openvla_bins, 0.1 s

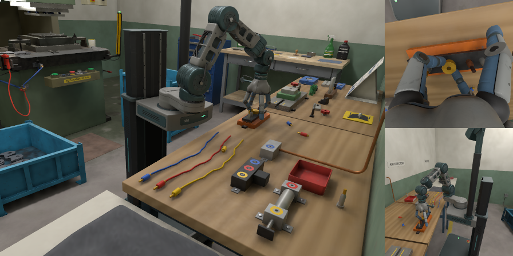R 315 -89 1366, -5 92 39, 100 3 7, 25, tips 0 -22 155, 106 0 151, 0 22 156, -105 0 153. Base. Camera 492, 5 -92 -39

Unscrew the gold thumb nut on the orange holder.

128 128 128 130 109 121 16 128 122 132 130 128 127 128 138 135 126 128 127 128 128 128
